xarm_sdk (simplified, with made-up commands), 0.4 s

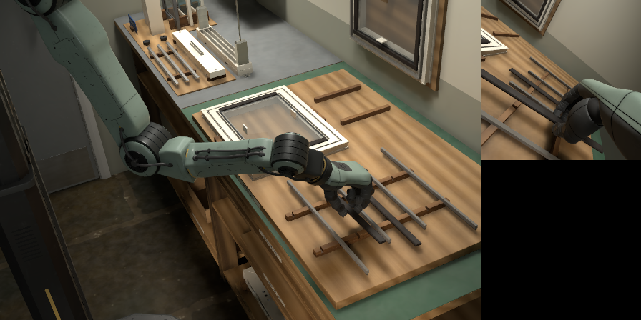R 580 -319 96, 12 0 -99, 99 2 12, 11, tips 19 40 149, 31 70 150, 9 71 150, -13 50 68. Base. Camera 39 -1225 979, 25 78 -57, 92 -37 -10
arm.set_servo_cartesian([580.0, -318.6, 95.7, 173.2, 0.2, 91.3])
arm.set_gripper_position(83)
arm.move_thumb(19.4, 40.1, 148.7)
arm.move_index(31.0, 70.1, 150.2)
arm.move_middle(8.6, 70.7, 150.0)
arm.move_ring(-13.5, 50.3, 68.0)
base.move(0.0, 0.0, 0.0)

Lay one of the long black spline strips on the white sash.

arm.set_servo_cartesian([567.9, -257.7, 114.4, 177.0, 0.5, 91.3])
arm.set_gripper_position(0)
arm.move_thumb(20.5, 52.9, 145.5)
arm.move_index(29.7, 64.0, 148.1)
arm.move_middle(8.1, 65.3, 147.4)
arm.move_ring(-13.5, 51.8, 67.6)
base.move(-0.1, 0.0, 0.0)
